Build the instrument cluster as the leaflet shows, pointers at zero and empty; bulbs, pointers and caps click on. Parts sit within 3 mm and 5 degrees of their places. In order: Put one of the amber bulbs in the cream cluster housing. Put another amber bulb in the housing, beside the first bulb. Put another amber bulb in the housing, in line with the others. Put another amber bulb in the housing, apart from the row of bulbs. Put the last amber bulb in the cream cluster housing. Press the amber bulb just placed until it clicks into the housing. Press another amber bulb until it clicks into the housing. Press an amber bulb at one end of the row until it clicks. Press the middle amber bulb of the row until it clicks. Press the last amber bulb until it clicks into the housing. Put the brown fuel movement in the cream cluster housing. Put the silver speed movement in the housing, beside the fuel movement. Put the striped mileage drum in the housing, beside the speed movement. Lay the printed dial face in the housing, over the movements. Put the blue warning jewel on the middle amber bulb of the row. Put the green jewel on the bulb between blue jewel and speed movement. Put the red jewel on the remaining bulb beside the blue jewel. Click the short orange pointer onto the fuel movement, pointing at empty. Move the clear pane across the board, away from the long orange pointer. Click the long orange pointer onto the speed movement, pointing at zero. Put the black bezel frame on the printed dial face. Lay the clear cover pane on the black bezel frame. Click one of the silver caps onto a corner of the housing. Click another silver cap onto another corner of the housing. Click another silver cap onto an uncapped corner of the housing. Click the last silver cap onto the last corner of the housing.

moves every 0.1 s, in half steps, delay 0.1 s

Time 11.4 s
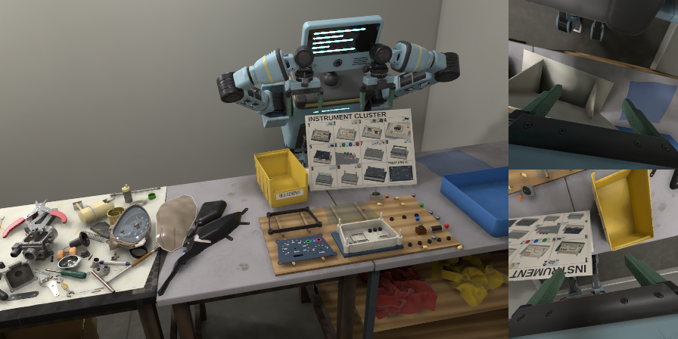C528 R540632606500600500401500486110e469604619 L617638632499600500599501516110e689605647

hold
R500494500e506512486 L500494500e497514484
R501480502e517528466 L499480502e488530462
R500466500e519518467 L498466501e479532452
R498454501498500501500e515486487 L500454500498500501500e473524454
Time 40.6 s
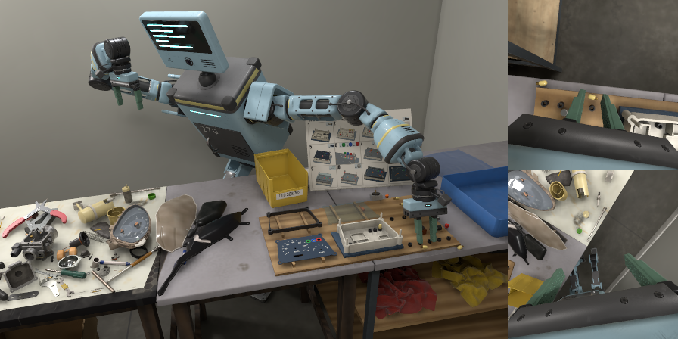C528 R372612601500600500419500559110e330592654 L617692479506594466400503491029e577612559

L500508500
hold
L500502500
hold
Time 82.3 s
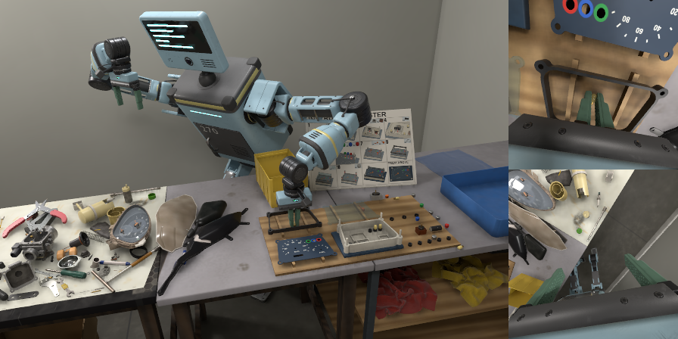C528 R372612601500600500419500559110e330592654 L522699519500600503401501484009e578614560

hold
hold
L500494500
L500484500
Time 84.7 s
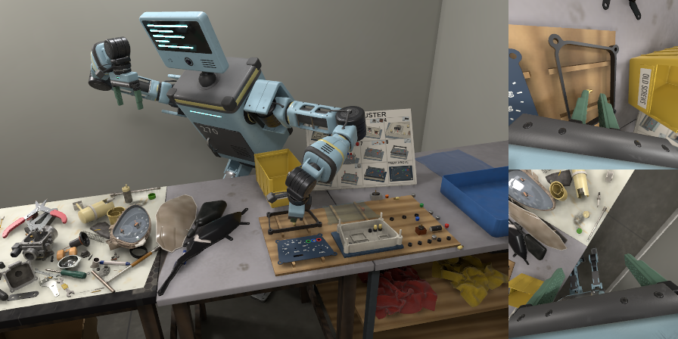C528 R372612601500600500419500559110e330592654 L521692519492588548520455587019e572623551

L500500500509552535500
L500500500509550537500
L501500502509550537500
L499500502508550539500
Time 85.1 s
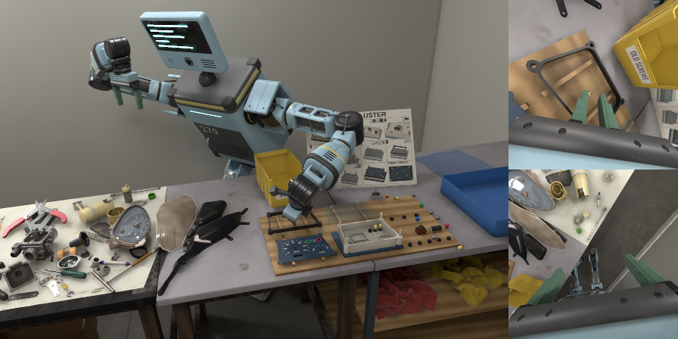C528 R372612601500600500419500559110e330592654 L521691519490581557563460567019e570627548

L498502501509550541500
L500502500509548541500
L500500500508542539500
L500500500507536536500
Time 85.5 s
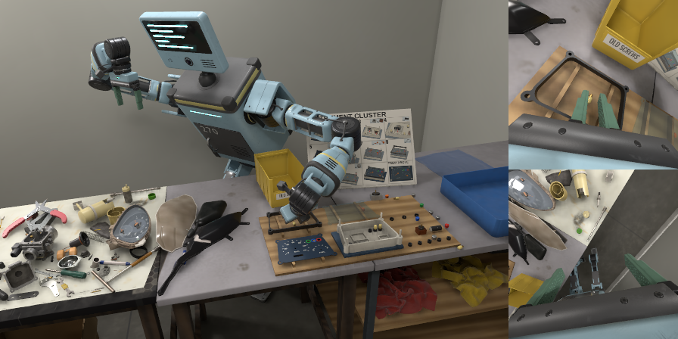C528 R372612601500600500419500559110e330592654 L521692520489573567593485532019e567631545

L500500500505528530500
L500500500502518520500
L500502500501510510500
L501506502
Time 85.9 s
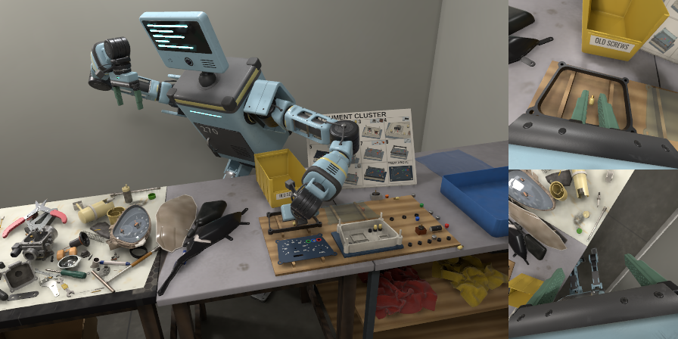C528 R372612601500600500419500559110e330592654 L521692520487569571598500518019e566633544

L500506500
L500504500
hold
hold
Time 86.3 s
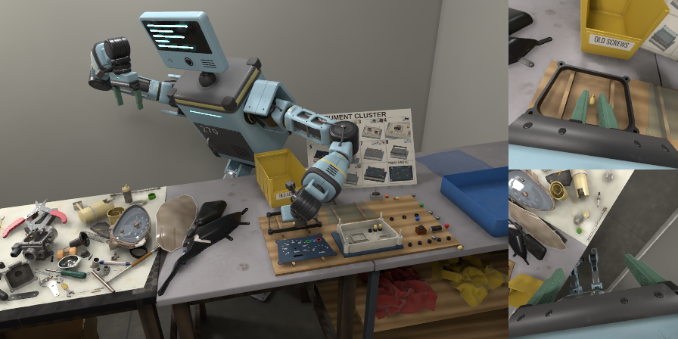C528 R372612601500600500419500559110e330592654 L521693520488569571599500517019e566633544

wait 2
L502510501500504500500
L503520503499508498500e494500494
L502522501
L499516498498502501500
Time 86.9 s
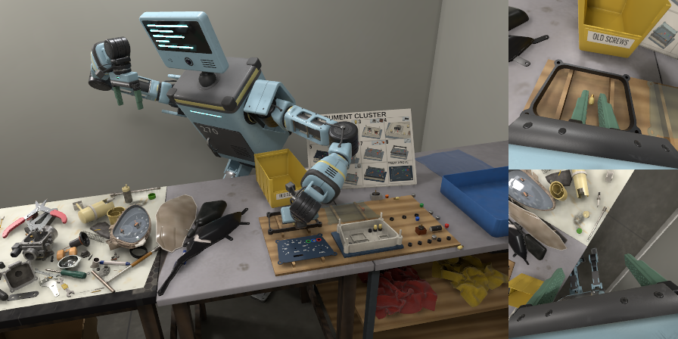C528 R372612601500600500419500559110e330592654 L522695520490569572599499514019e565634543

L500514500
L500508500
L500504500
hold
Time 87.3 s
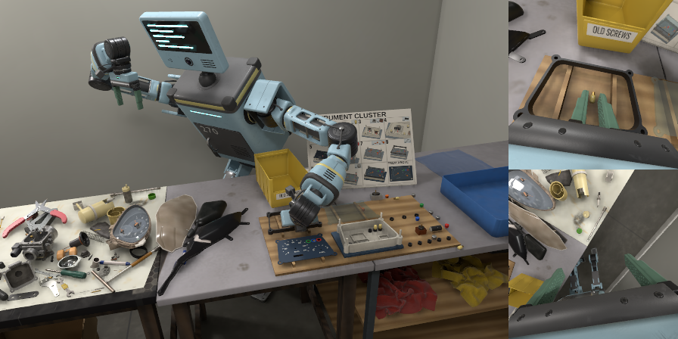C528 R372612601500600500419500559110e330592654 L522698520491570571599500513019e564634543

hold
L500502500500500500492
hold
L500502500500500500494
L500502500500500500496
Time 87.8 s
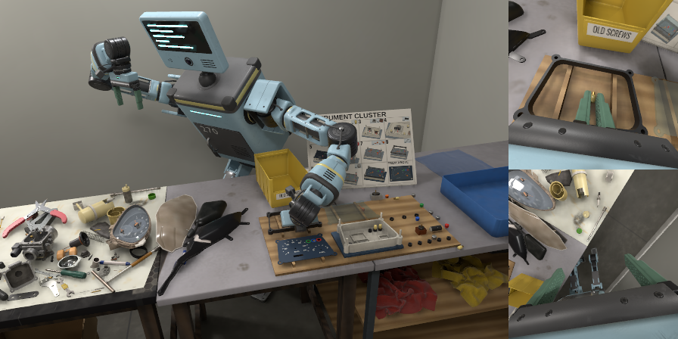C528 R372612601500600500419500559110e330592654 L521698520491570571599500513011e564634542

hold
hold
L500496500500500500497
L502486499499500498497
L510468497497496490497
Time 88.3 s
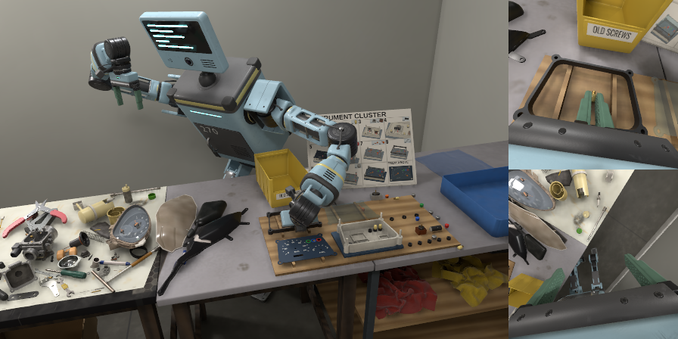C528 R372612601500600500419500559110e330592654 L522698520491570571599499513009e564634542

L521446494494492481497
L534432489489486470497
L547432483485480457497
L545448484485480459497
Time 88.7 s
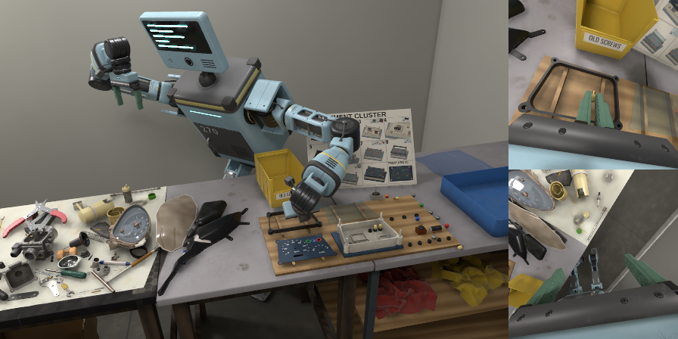C528 R372612601500600500419500559110e330592654 L526687519497574567597486520009e567630545

L527474492492486475497
L515492495496492487497
L511498495495496491497
L511498495495496491497
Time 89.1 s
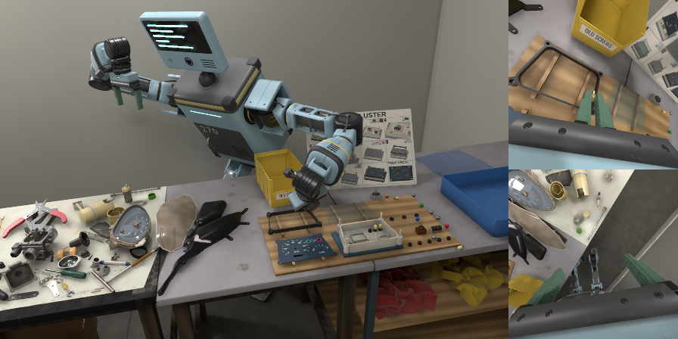C528 R372612601500600500419500559110e330592654 L533680516506579561588467533009e570626547

L511496496497496490497
L511496496497494490497
L511498496495494491497
L511498496495496491497
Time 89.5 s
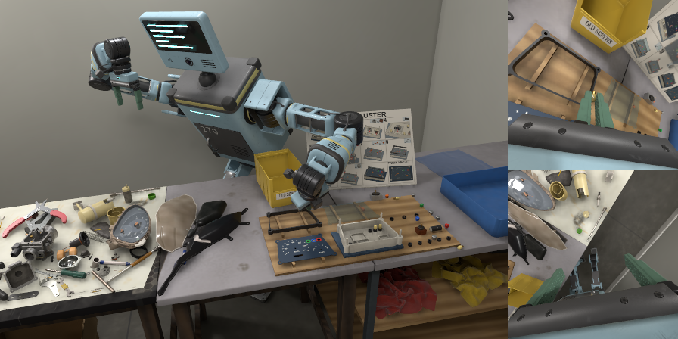C528 R372612601500600500419500559110e330592654 L536679515510580559584462538009e570626548

L510498497495496489497
L510496497495494489500
L519496494493490485500e506492505
L540498486484482469500
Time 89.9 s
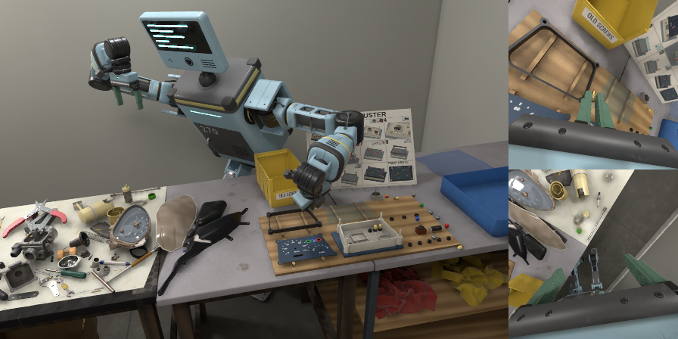C528 R372612601500600500419500559110e330592654 L538678514514582556579457543009e571625549

Re501500502 L557500480473472454500e507466510
L563500481468468449500
L575496473458462440497
L584494468451458436497
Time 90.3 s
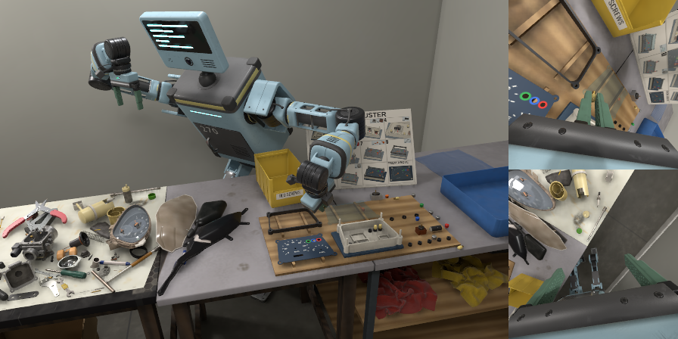C528 R372612601500600500419500559110e330592655 L546679512525584549562447558009e572622550

L573498473454462445497
L564500478457468455497
L564500478456470459500
L564500478455470462497
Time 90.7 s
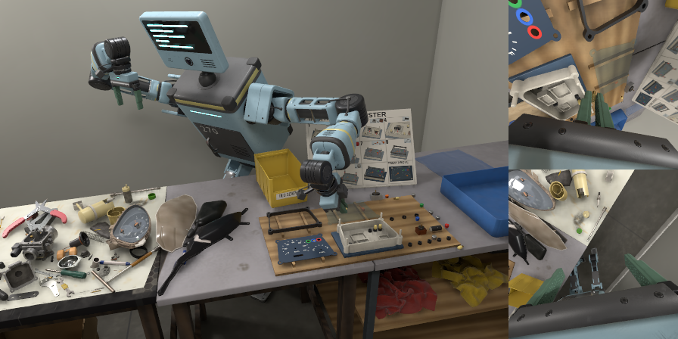C528 R372612601500600500419500559110e330592655 L563678506549582530518456588009e573612553

L561504479453472464497
L553512482457476469497
L542524487466482477497
L527542492479488486497
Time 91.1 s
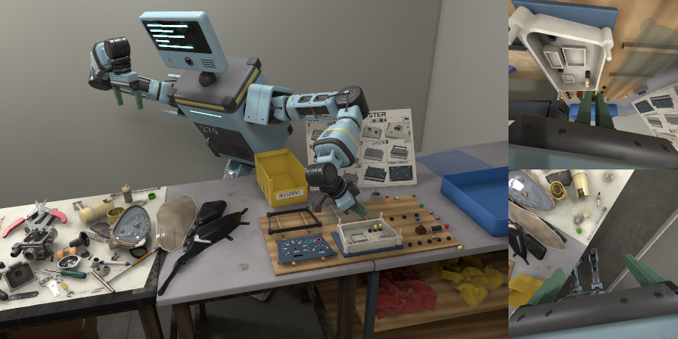C528 R372612601500600500419500559110e330592655 L576679501566574516490488599009e573608555

L515550493487494491497
L508542498494498495497
L502526499498500499497
L498510501500500500497
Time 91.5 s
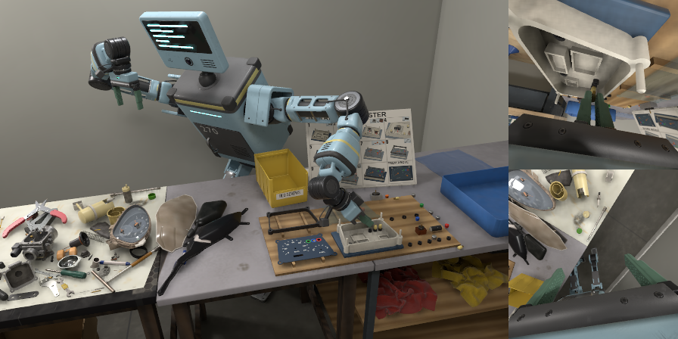C528 R372612601500600500419500559110e330592655 L581688500571570511483501599009e573612553

hold
hold
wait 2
L500506500
L500510500
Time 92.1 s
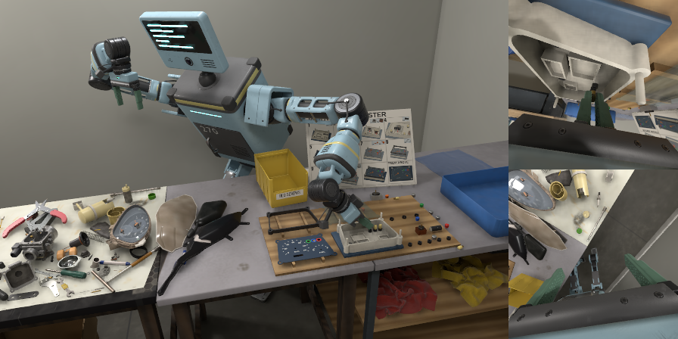C528 R372612601500600500419500559110e330592655 L580689500571570511483501599009e573613553

L502508499
L502504499
L501502502
L499502502
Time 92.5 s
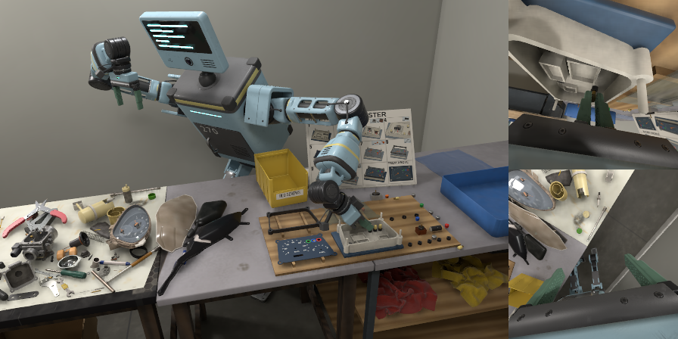C528 R372612601500600500419500559110e330592655 L581691500571570511483501599009e573614552

hold
L498502499
L499502498
hold
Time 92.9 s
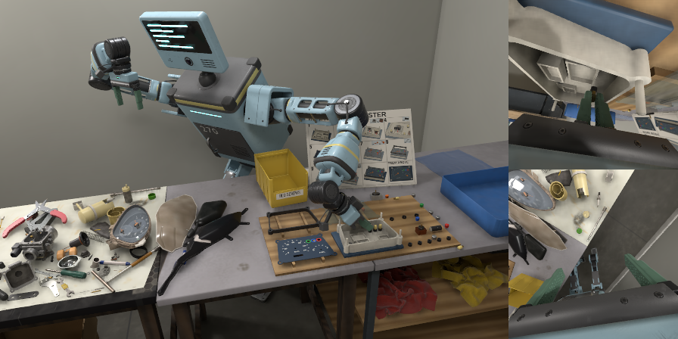C528 R372612601500600500419500559110e330592655 L580691500571570511483501599009e573614552

hold
L500502500
hold
L500504500
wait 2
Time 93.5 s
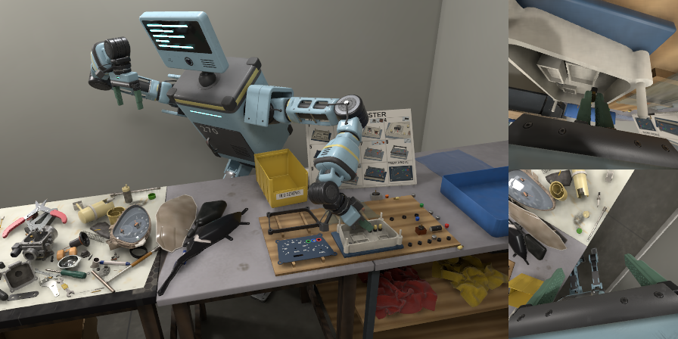C528 R372612601500600500419500559110e330592655 L581692500571570511483501599009e573614552

L500500500501500502497
L500500500499500502497
L500500500498500501497
L500500500500500500497
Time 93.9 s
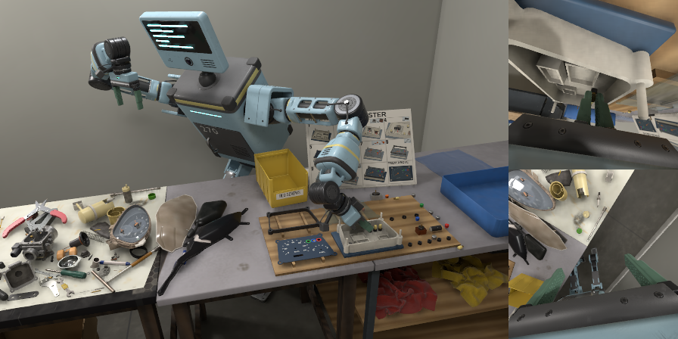C528 R372612601500600500419500559110e330592655 L581692500570571511483501599009e573614552

L498500501502500499497
L500500500500500500497
hold
L500498500500500500497
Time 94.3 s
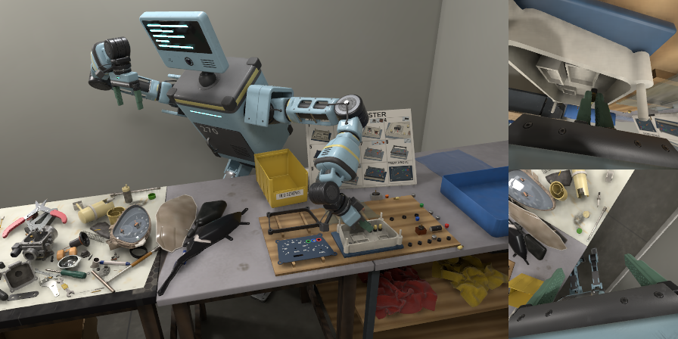C528 R372612601500600500419500559110e330592655 L581692500570570511483501599008e573614552

L498498499500500500511
hold
L500500500
hold
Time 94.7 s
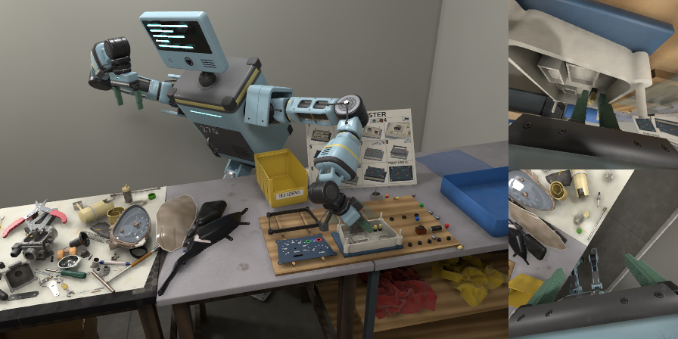C528 R372612601500600500419500559110e330592655 L580692500570570511483501599019e573614552

hold
L500490500
L500478500
L504466499498498501500e505484511
L510462497492496500500
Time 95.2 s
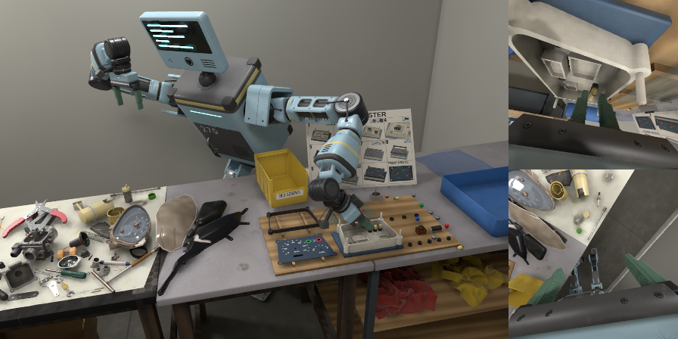C528 R372612601500600500419500559110e330592655 L580688500570571511483501599019e573612553

L521474494482490501500
L534490489470482505500
L549496483457476509500
L561498479447470512500
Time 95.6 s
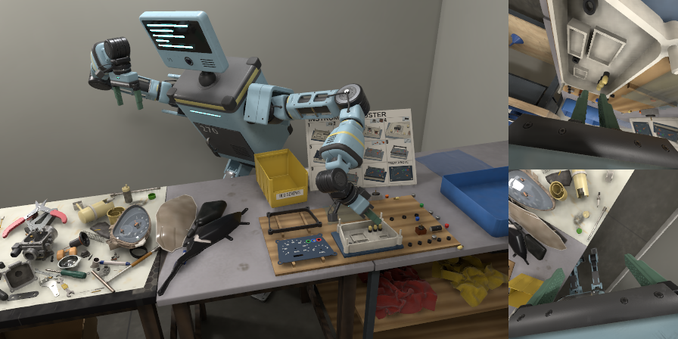C528 R372612601500600500419500559110e330592655 L586684498567574505473518595019e574606556

L567498479444466515500
L569500479443466518500e514478538
L568500477445466519500e516490537
L568498477446464523500e514494533
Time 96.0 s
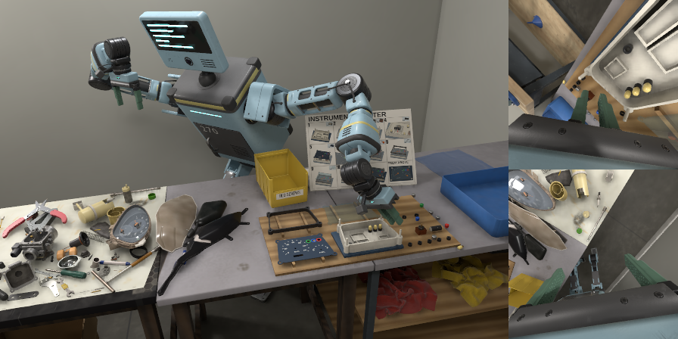C528 R372612601500600500419500559110e330592655 L603683492558580486444552565019e577599566

L569498479447464525500e515500529
L567500479447464527500e515506527
L566500478450464528500e515516523
L566498478452464529500
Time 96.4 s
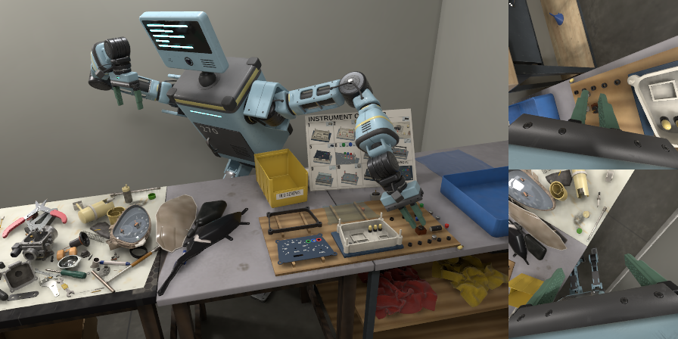C528 R372612601500600500419500559110e330592655 L617683488549582470422556528019e580600570

L566500478452464534500
L569500479452464536500
L567500479457466536500
L566502478457466538500
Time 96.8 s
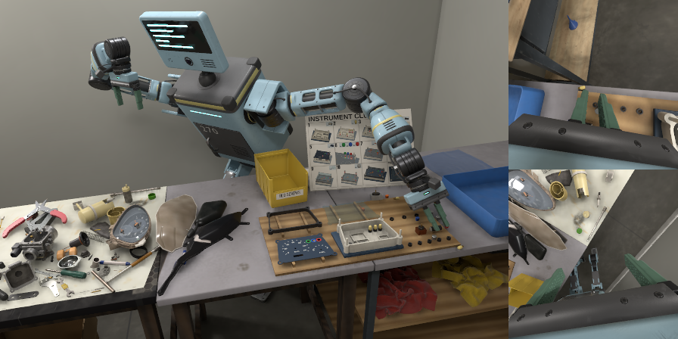C528 R372612601500600500419500559110e330592655 L632683484538579453408536487019e583606573

L559506480463470536500
L548516485472476532500
L533534490479484521500
L519546492487490512500
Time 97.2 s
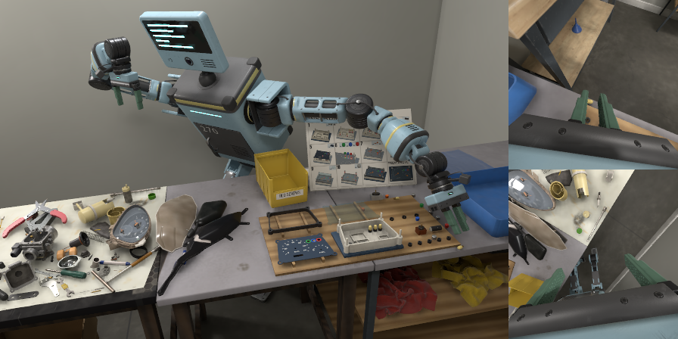C528 R372612601500600500419500559110e330592655 L644687481529575440408505462019e585620573

L507540496
L501528498
L501514502500500500500
hold
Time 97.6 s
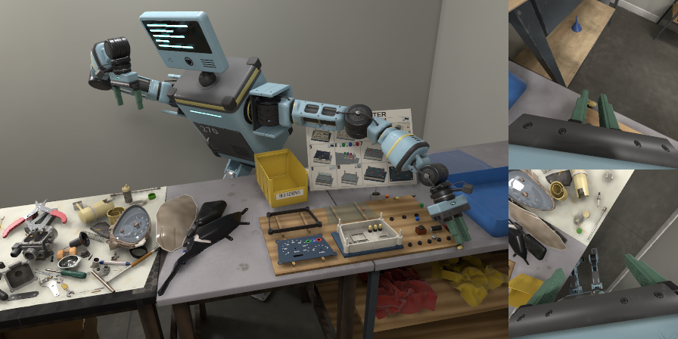C528 R372612601500600500419500559110e330592655 L645695480528573438409500459019e583629569

hold
hold
hold
L500512500500504500509
L498522501500508500500
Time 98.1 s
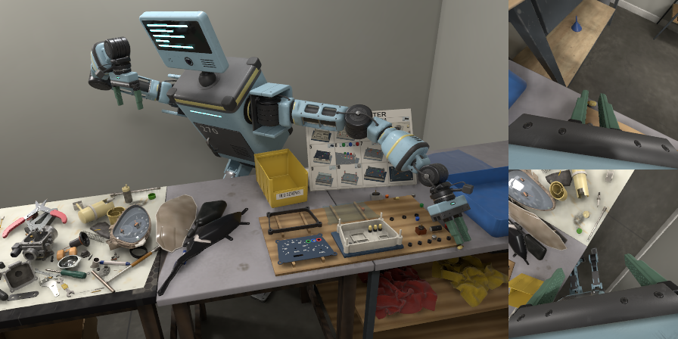C528 R372612601500600500419500559110e330592655 L645695480527573438409500459021e583629569

L498522499500506500500
L499516498
L500512500
L501508502
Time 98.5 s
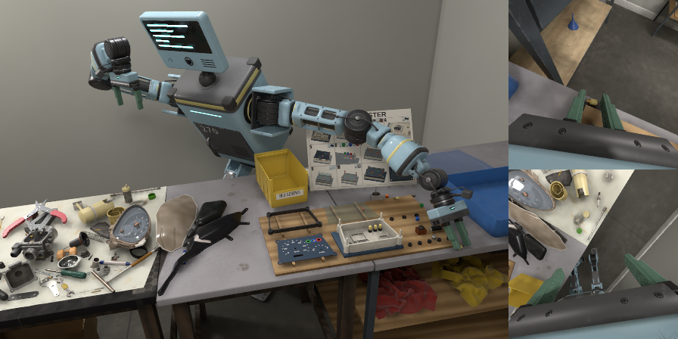C528 R372612601500600500419500559110e330592655 L645700480525573437407500463028e582633568

L501504502
L500502500
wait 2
L500502500500500500497
hold
